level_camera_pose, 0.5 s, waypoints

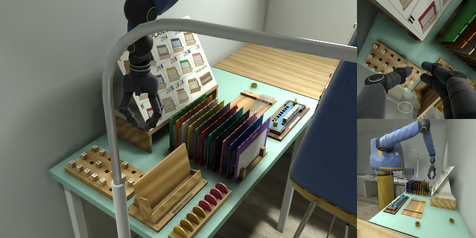R -117 676 994, -3 100 -1, 100 3 -10, 19, tips 0 -22 177, 15 20 178, -15 20 178. Base. Camera 856, 0 56 83, 100 0 0
R471669499497600499600503490019t500500500i500500500m500500500 B500500500

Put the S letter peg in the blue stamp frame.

R441685486499600498577502563019m500499500
